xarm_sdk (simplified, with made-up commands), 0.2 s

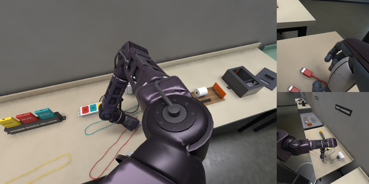R 239 -327 61, -3 -44 -90, -100 7 0, 26, tips 13 12 92, 13 65 91, 5 37 63, -8 33 56, -18 32 50. Base. Head -61 53. Camera 86 -68 718, 29 -53 -80, -88 -48 0
arm.set_servo_cartesian([238.5, -327.0, 61.4, -179.9, -26.0, -94.0])
arm.set_gripper_position(278)
arm.move_thumb(13.2, 12.0, 91.6)
arm.move_index(13.2, 65.3, 91.4)
arm.move_middle(5.0, 36.7, 62.6)
arm.move_ring(-8.5, 33.3, 55.6)
arm.move_little(-17.7, 32.5, 50.1)
base.move(0.0, 0.0, 0.0)
head.move(-61.3, 52.7)

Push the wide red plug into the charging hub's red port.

arm.set_servo_cartesian([236.7, -328.1, 53.9, -179.8, -26.1, -94.7])
arm.set_gripper_position(190)
arm.move_thumb(14.1, 18.7, 90.7)
arm.move_index(14.2, 60.3, 91.4)
arm.move_middle(5.0, 36.7, 62.5)
arm.move_ring(-8.6, 34.2, 55.3)
arm.move_little(-17.5, 32.5, 50.1)
base.move(0.1, 0.0, 0.0)
head.move(-61.2, 52.8)
